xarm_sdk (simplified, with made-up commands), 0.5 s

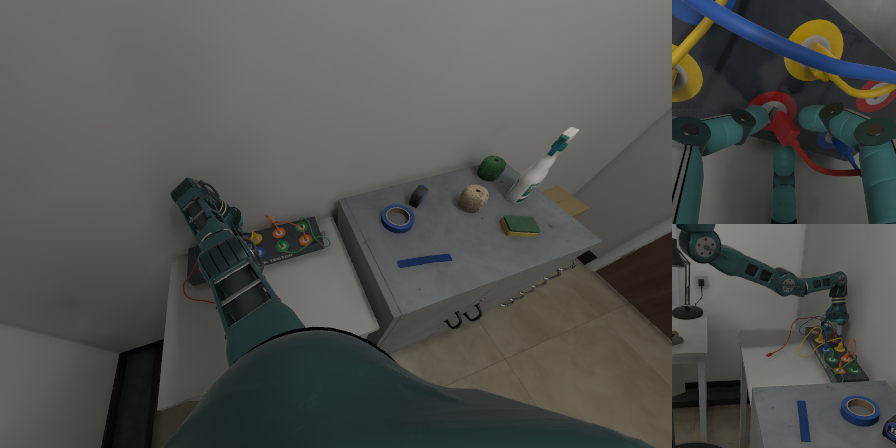R 614 236 74, 3 27 -96, -12 96 27, 28, tips 0 -23 153, 19 11 152, -19 11 153. Base. Camera 103 -17 740, 59 -14 -79, -23 -97 0
arm.set_servo_cartesian([613.9, 235.6, 73.7, 164.5, 3.8, -173.6])
arm.set_gripper_position(164)
arm.move_thumb(0.0, -22.9, 153.1)
arm.move_index(19.4, 11.2, 152.5)
arm.move_middle(-19.3, 11.1, 152.6)
base.move(0.0, 0.0, 0.0)

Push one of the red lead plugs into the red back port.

arm.set_servo_cartesian([614.4, 240.2, 73.4, 167.6, 4.8, -172.9])
arm.set_gripper_position(165)
arm.move_thumb(0.0, -22.5, 153.1)
arm.move_index(19.3, 11.6, 152.4)
arm.move_middle(-19.2, 11.6, 152.5)
